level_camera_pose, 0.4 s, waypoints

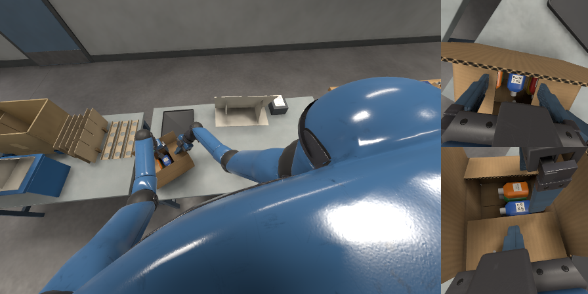R -272 828 406, -62 73 -29, -57 -17 80, 0. L -376 813 388, -7 99 8, 81 1 58, 94. Base. Head -30 62. Camera 947, 0 88 47, 100 0 0
R432707352438573471443483580000 L406703347493599508581501558094 B500500500 E500500

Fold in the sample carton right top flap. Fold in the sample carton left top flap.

R442699357438573471442483580000 L406709348494599509581500558094 E503498
